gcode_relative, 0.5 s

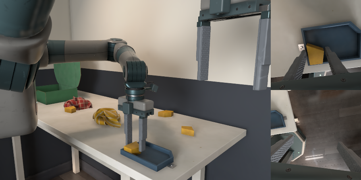R 469 -404 1104, 0 0 -100, 0 -100 0, 128. L 437 -58 832, 0 0 -100, 31 -95 0, 55. Base. Camera 101 -718 1164, 45 88 -18, 89 -46 -1

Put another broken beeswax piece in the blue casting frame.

T2 G91 G1 X24.5 Y21.4 Z26.0 A0.0 B0.2 C-6.4 S54.8
